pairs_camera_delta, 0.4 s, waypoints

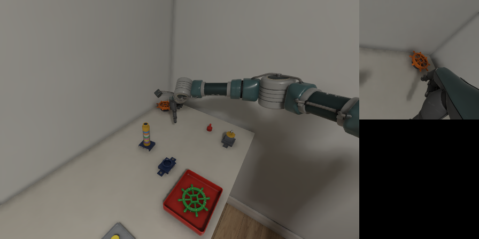R -34 -30 842, -7 80 60, -21 -60 77, 71, tips 15 -12 123, 15 104 124, 6 43 74, -10 41 66, -21 40 59. Base. Camera 567, 7 -80 -60

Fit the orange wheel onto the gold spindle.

position x=+0 y=+0 z=-1 thumb thumb_x=+0 thumb_y=+0 thumb_z=+0 index index_x=+0 index_y=+1 index_z=+0 middle middle_x=+0 middle_y=+0 middle_z=-1 little little_x=-1 little_y=+0 little_z=+0 | base forward=+10 left=-28 turn_left=+0.0
